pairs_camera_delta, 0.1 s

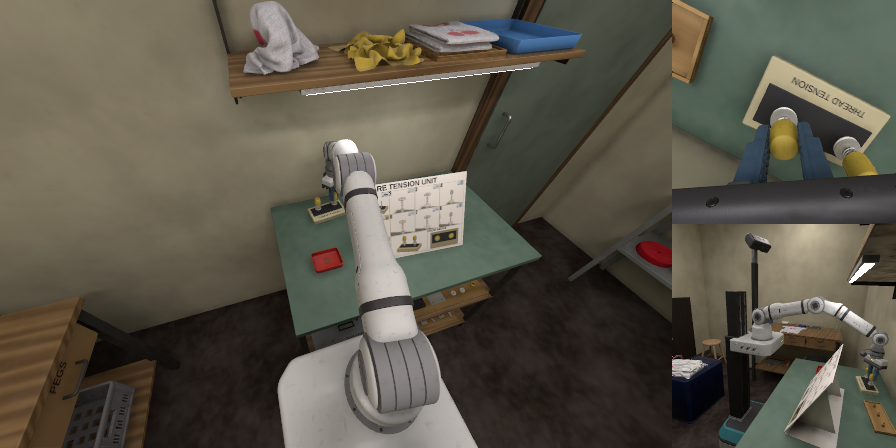R -8 -125 1084, 0 67 74, -56 61 -56, 24. Base. Head -18 48. Camera 809, 0 -67 -74

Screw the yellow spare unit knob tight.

position x=+0 y=+0 z=+0 rotation rx=+0.0 ry=-10.7 rz=-11.9 grip=+15 | base forward=+0 left=+0 turn_left=+0.0
